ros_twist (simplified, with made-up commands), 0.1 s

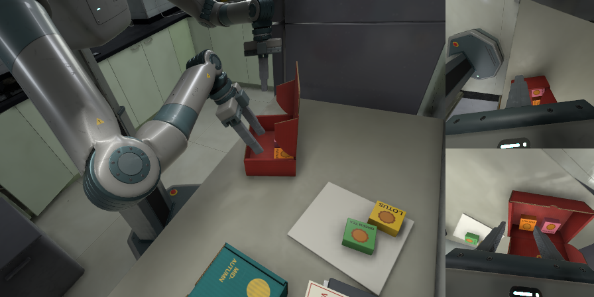R 489 -143 118, 44 -4 -90, 8 100 0, 74. L 513 149 129, -3 -31 -95, 100 -9 0, 0. Base. Camera 524 -706 585, -19 74 -65, 98 10 -18

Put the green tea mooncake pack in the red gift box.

right_twist: {linear: {x: 0.004, y: -0.198, z: -0.003}, angular: {x: -0.06, y: 0.10, z: 0.36}}
right_gripper: {position: 0.074}
left_twist: {linear: {x: 0.000, y: 0.000, z: 0.000}, angular: {x: 0.00, y: 0.00, z: 0.00}}
left_gripper: {position: 0.001}
cmd_vel: {linear: {x: 0.000, y: 0.000}, angular: {z: 0.00}}
